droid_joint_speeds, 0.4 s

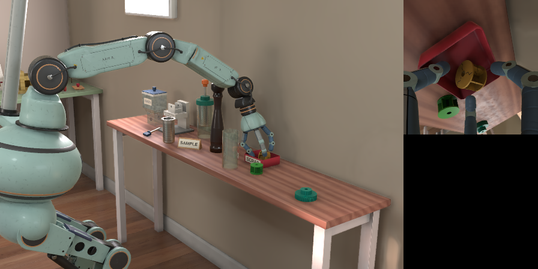R joints 14 62 51 -19 43 59, 664 -250 47, 18 -32 -93, 47 -80 37, 66, tips 0 -42 147, 35 20 146, -35 20 147. Torso joints 163. Base. Camera -609 -1684 649, 55 79 -27, 82 -57 0

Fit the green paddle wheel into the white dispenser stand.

[0.11, -0.21, 0.11, 0.36, 0.12, -0.06, 0.52, 0.000, 0.000, 0.000, 0.000, 0.000, 0.000, 0.000, 0.000, 0.000, 0.000, 0.000, 0.000, 0.000]
